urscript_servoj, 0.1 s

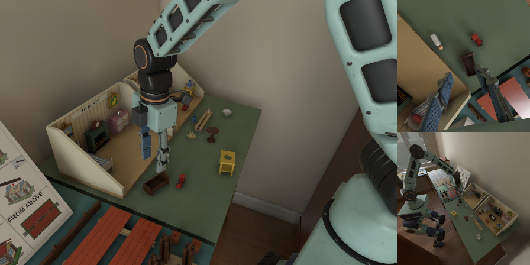R joints -37 33 -31 107 23 44 -93, 498 103 98, 3 0 -100, -100 6 -3, 52. Torso joints 320. Base. Camera 103 436 557, 50 -65 -58, -74 -66 10
servoj([-0.6419, 0.5812, -0.5363, 1.8723, 0.4098, 0.7694, -1.6223])
rq_move(159)
set_torso([0.320])
set_base([0.000, 0.000, 0.0000])

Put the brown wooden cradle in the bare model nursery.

servoj([-0.6486, 0.6070, -0.5259, 1.9023, 0.4331, 0.7405, -1.6879])
